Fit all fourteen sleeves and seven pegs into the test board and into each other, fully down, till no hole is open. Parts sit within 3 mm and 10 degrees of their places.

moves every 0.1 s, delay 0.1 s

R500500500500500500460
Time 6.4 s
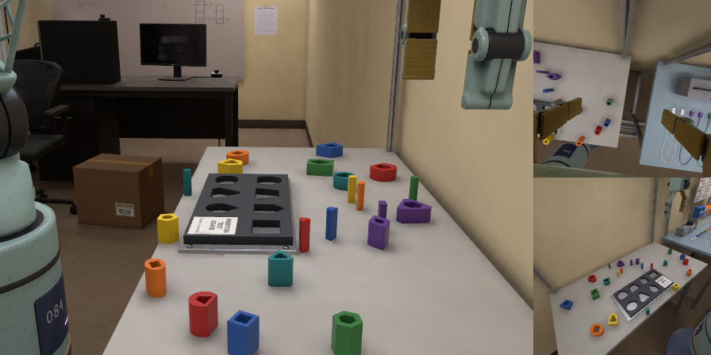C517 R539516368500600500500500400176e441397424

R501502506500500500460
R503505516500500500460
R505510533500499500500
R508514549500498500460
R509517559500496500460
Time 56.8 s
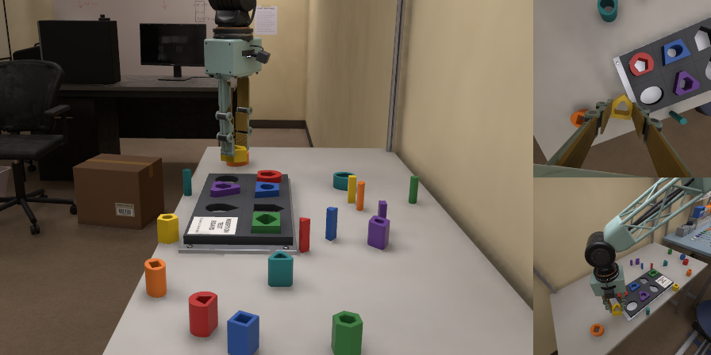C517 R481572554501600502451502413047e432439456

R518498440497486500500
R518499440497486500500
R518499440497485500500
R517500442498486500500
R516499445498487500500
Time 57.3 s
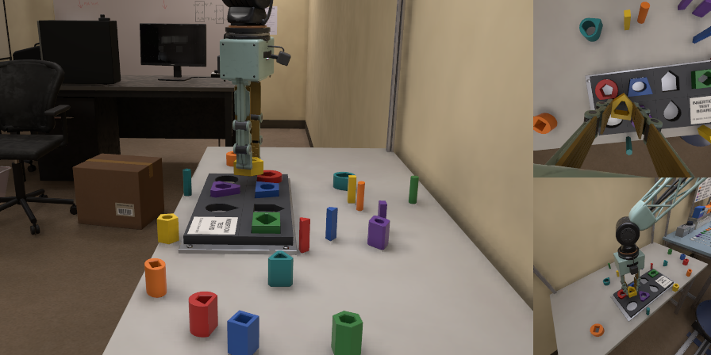C517 R491571521500600502476502403047e436423437

R515500451497488500500
R513501456497490500500
R511503463497493500500
R509504469498495500500
R507507477
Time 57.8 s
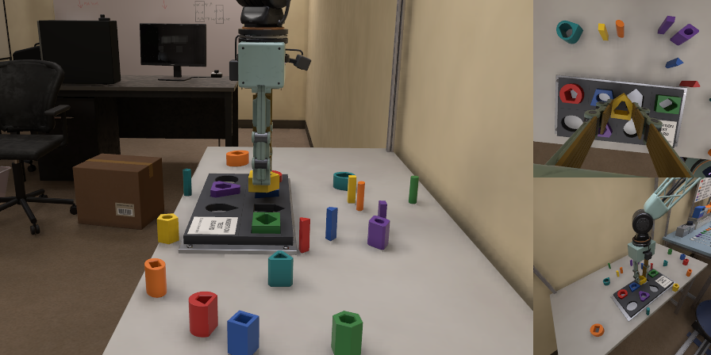C517 R498571496500600501496501400047e439415422

R505509484
R503510492
R501508497
R500504500
hold
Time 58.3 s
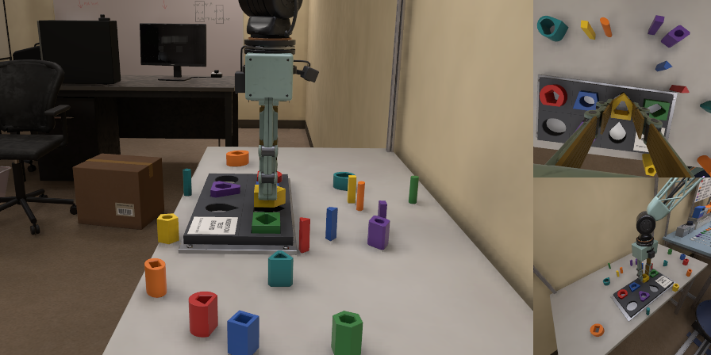C517 R500576488500600500498500400047e441415420

hold
hold
R500501500
R500502501
R500504501
R500505500
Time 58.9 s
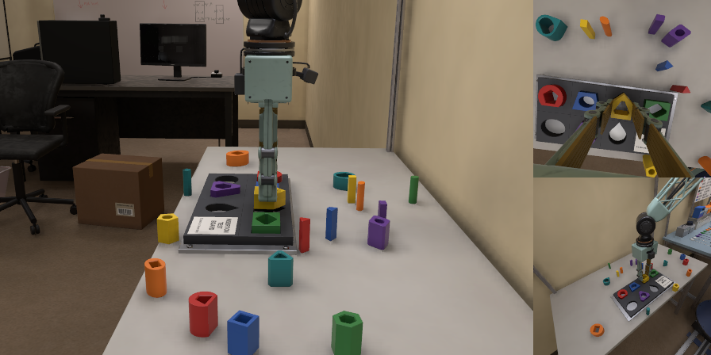C517 R500577489500600500498500400047e441415421

R501505500
R500505500
R500505500
R500506500
R500506500
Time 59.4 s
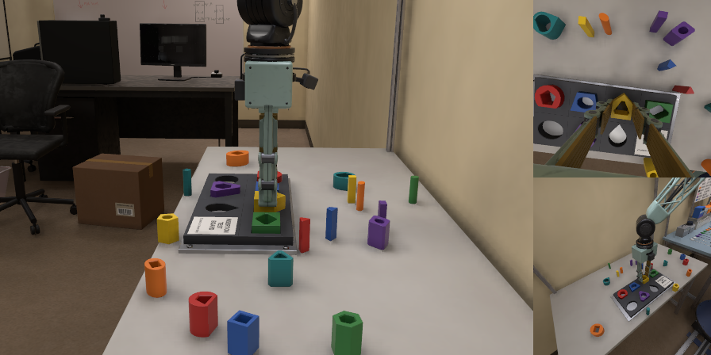C517 R500579489500600500498500400047e442416422

R500505500
R500505500
R500504500
R500503500
hold
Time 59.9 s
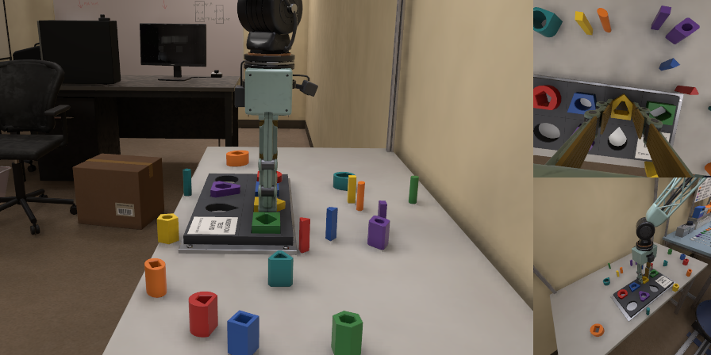C517 R500582489500600500498500400047e443418423

hold
R500501500500499500514
R500500500500499500508
R500500500500500500500
R500499500
R500498500
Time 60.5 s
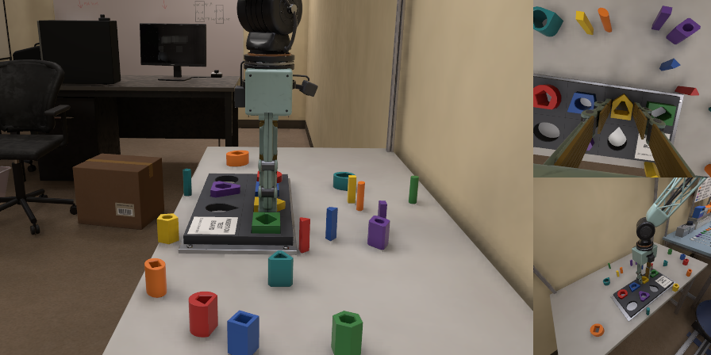C517 R500582489500600500499500400055e443418423

R500496500
R501489500
R502481503500501500513
R510472513500506500500
R521469525500513500500
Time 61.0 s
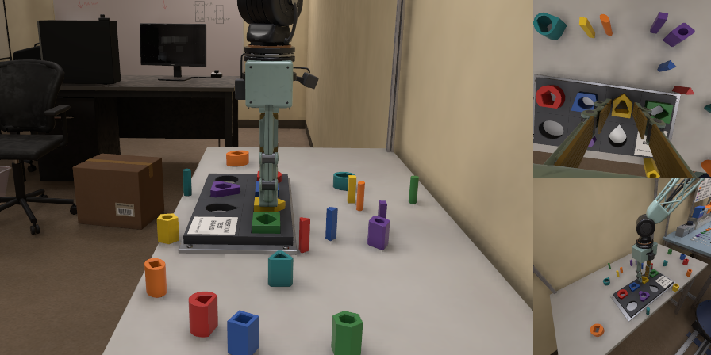C517 R500577489500600500498500400055e442416421

R532479537499523501500
R539493546499530501500
R543504551500534500500
R543505551501534499500
R543505551501534498500
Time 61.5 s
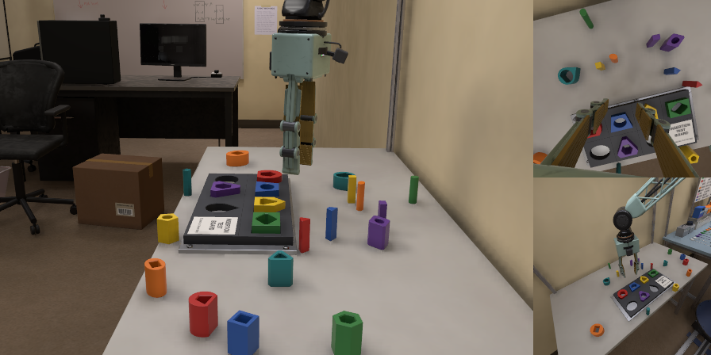C517 R517568509499600499456498410068e450428431

R542507550501533498500
R538507546502530498500
R534510540502525498500
R527514531502517498500
R520518524502509498500
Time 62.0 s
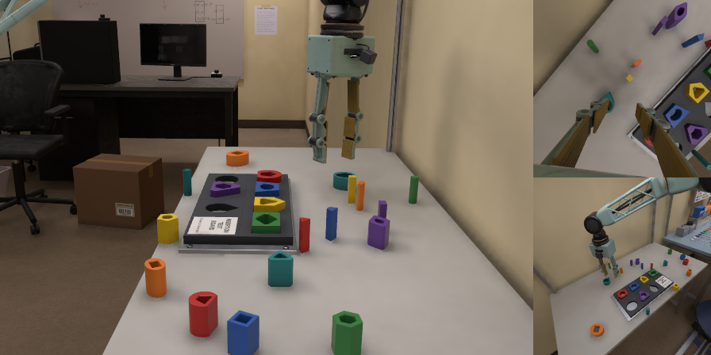C517 R538570533498600498414497449068e465456448

R511516513
R505513506502501498500
R501507502
hold
R500500500
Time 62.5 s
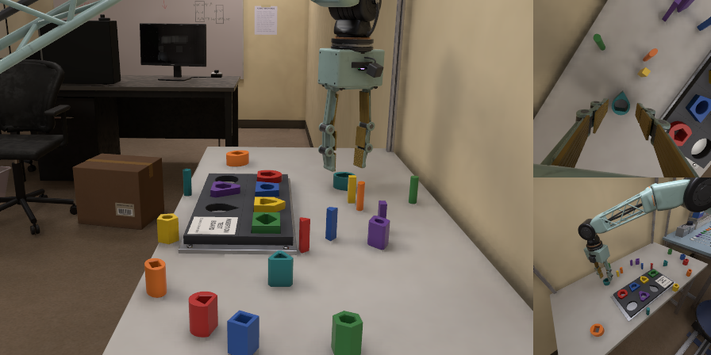C517 R544577540499600499410499456068e469467453

hold
R500501500
R500505502
R501509504
R501513503500501500500
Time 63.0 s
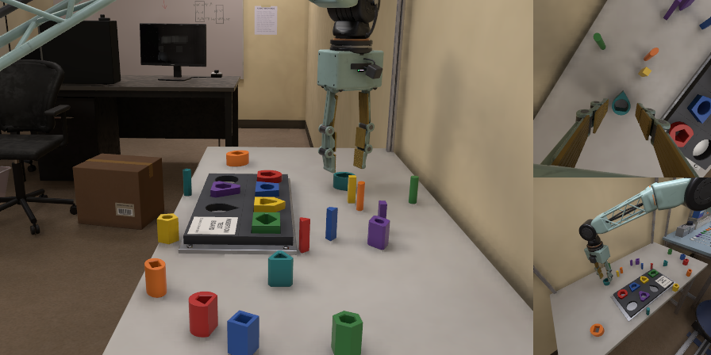C517 R544578540500600500410500456068e469466453

R500514501
R500510501
R500506501501500500471
hold
hold
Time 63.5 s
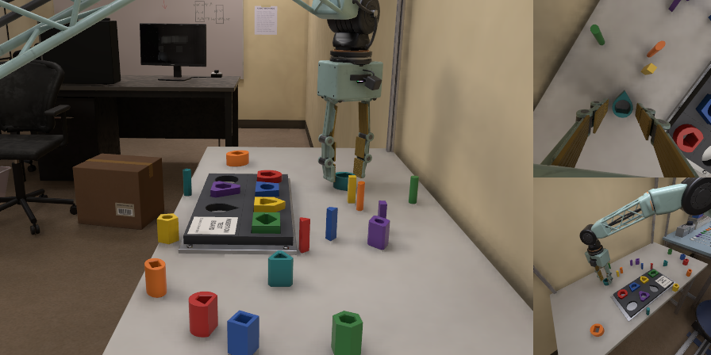C517 R544584541500600500410500457068e470469454

hold
R500500500
hold
R500498500
R499491499
R495484495500499500500
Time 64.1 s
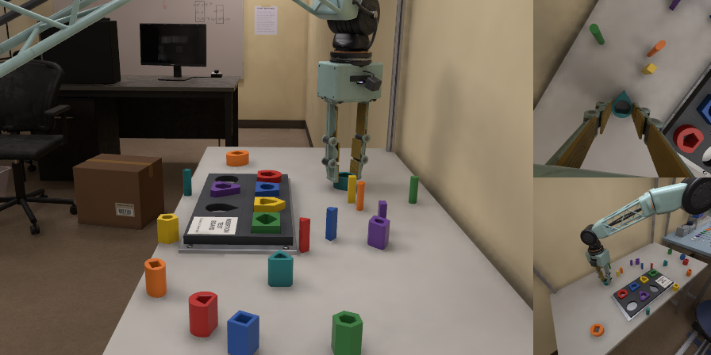C517 R544584541500600500410500457048e470469454

R481479485500495500500
R468478475500489500500
R457479467499482499500
R452485463498476500500
R450491461498473501500
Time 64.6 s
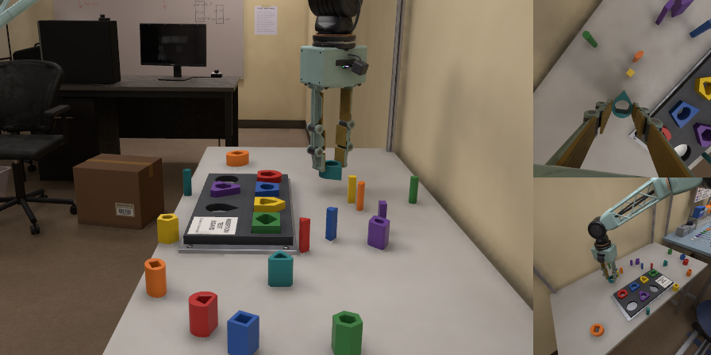C517 R532574531502600502418502443048e460447445

R451493461498473502500
R450494461497473503500
R450495461497473503500
R451496462497473502500
R454497463497475502500
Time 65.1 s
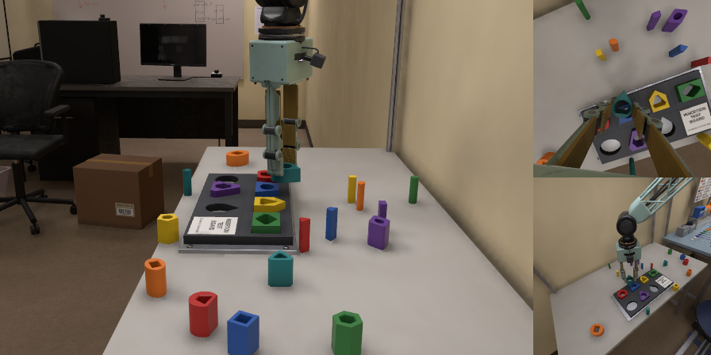C517 R505571511502600502456503410048e442422430

R459499467497477502500
R463502471497480502500
R468504476498486502500
R474505480498491502500
R481508485498495502500
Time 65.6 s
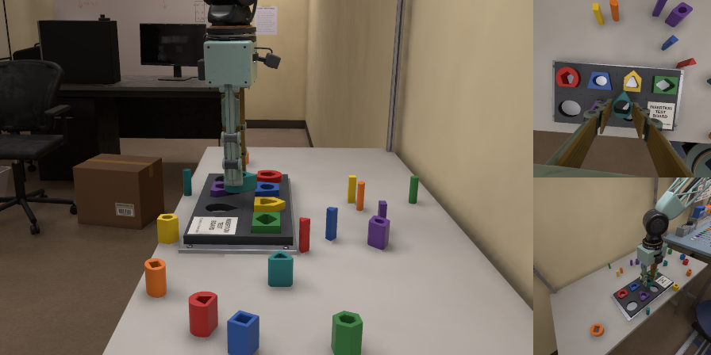C517 R483571494502600501494502400048e429409420

R487511490
R494511495
R498509499
hold
hold
